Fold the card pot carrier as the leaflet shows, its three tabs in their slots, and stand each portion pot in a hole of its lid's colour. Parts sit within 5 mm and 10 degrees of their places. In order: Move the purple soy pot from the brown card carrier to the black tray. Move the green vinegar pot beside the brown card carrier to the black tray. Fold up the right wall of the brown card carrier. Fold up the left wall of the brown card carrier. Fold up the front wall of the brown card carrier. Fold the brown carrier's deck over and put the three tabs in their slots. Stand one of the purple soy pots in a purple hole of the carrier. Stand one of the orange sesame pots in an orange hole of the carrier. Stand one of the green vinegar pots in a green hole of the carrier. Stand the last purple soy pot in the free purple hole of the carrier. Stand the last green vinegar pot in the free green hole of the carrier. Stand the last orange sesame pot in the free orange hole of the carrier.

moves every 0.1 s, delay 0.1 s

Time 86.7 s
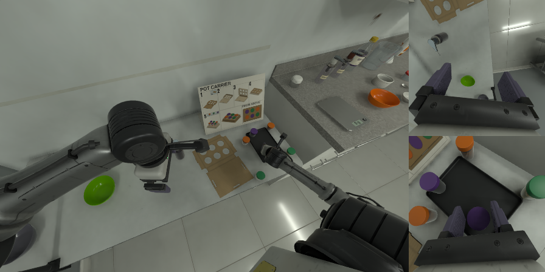C558 R598688347526571566593500463049e636637255 L479596281502600502498502400094e410570240

hold
hold
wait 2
R500487500
R499476498500501500513
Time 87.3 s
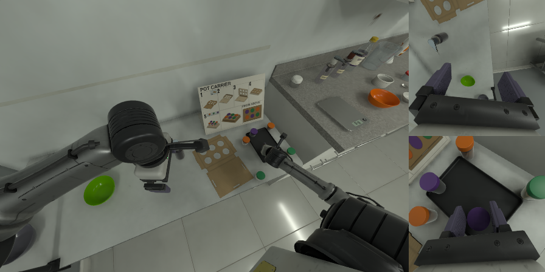C558 R598687347526571566593500463049e637636255 L479596281502600502498502400094e410570240

R494474487500504500500
R487482473500508500500
R481491460500511500500
R478497454500514500500e479523473
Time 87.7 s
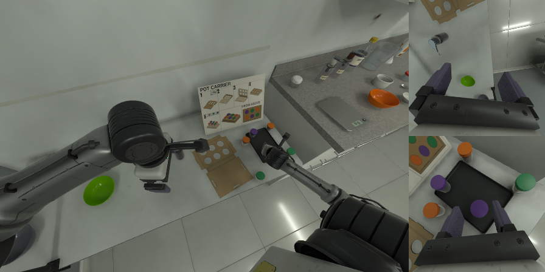C558 R593678337532571563589500455062e636638251 L479596281502600502498502400094e410570240

R478501453500515500500e474526470
R477502453500515500500e472524470
R477502452500514500500e472521471
R478501454500514500500e472518472
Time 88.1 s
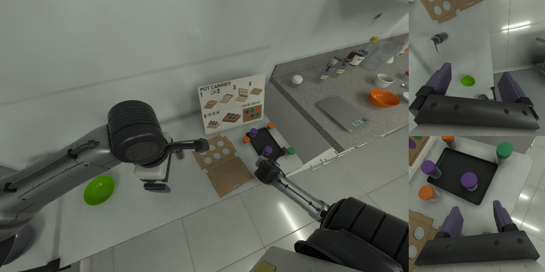C558 R584678318544571556578500438062e626647239 L479596281502600502498502400094e410570240

R482501462500512500500
R486501473500509500500
R493501486
R498500495
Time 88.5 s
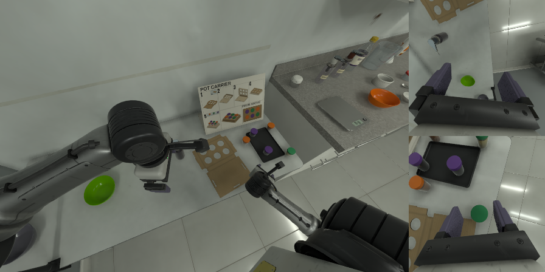C558 R578679306551571550570500428062e618651231 L479596281502600502498502400094e410570240

hold
hold
hold
R503509505
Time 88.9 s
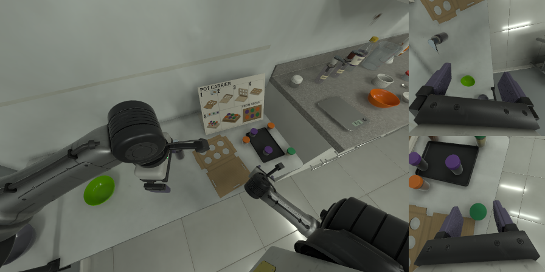C558 R578679306551571549570500428062e618651231 L479596281502600502498502400094e410570240

R506518509
R507523509
R505522506500500500475
R503516502
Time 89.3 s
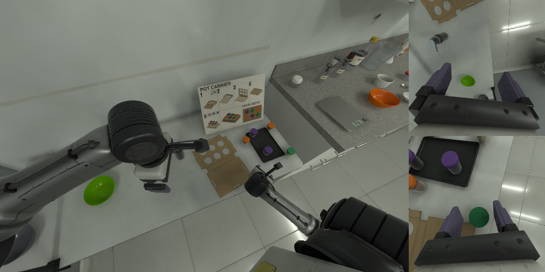C558 R581687309551571549570500428062e618651232 L479596281502600502498502400094e410570240

R501508501
hold
hold
hold
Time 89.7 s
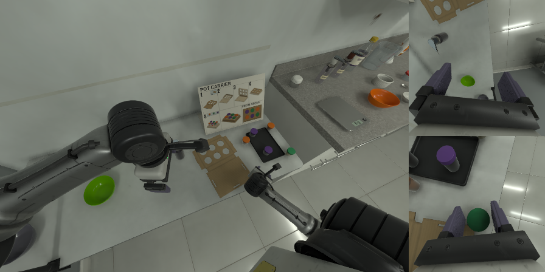C558 R581689309551571549570500428044e618651232 L479596281502600502498502400094e410570240

hold
hold
hold
R500486500
R500472500
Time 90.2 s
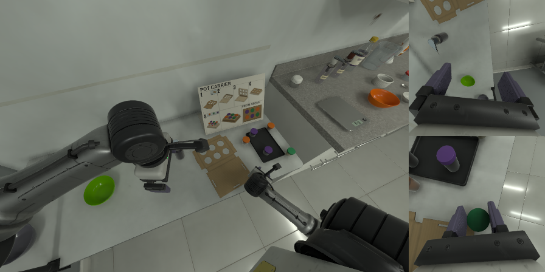C558 R581687309551571549570500428043e619651232 L479596281502600502498502400094e410570240

R501462504500499500500
R502461512500498500500
R506473530500494500500
R509489547500490500500
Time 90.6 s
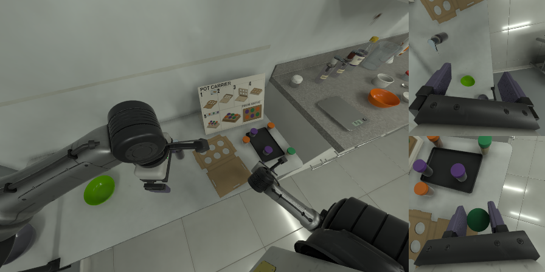C558 R582673314548571551572500431043e622650239 L479596281502600502498502400094e410570240

R511498557500488499500e512493536
R511500558500488500500
R510501557500488500500
R511501557501487500500
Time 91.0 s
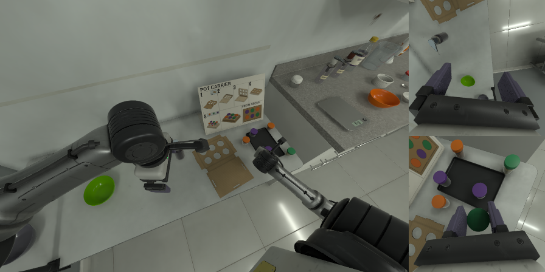C558 R586673337540571558583499444043e626646254 L479596281502600502498502400094e410570240

R512501558501487500500
R511503555500487501500
R508512545500490501500e502492524
R506524532500493500500e496499514
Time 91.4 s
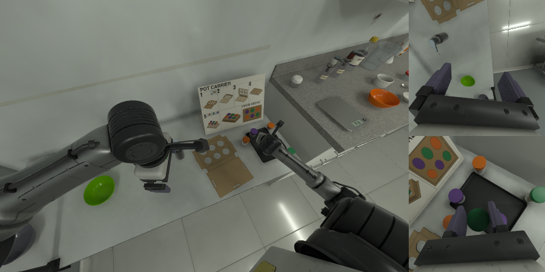C558 R591675360529571564591500459043e629641267 L479596281502600502498502400094e410570240

R502532516500496500500e492505505
R500530505e492507499
R500523499
R500515498500500500514
